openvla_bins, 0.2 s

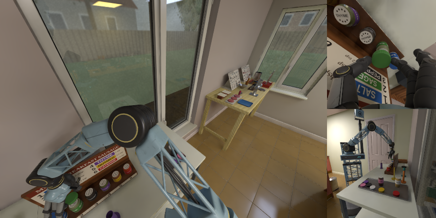R -517 488 604, -12 83 55, -10 54 -83, 51, tips 0 -39 176, 30 94 176, 0 36 178, -30 94 177. Base. Camera 929, 0 -82 -57

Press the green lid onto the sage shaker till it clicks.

122 138 132 128 128 128 61 128 128 128 128 128 128 128 128 128 128 128 128 128 128 128
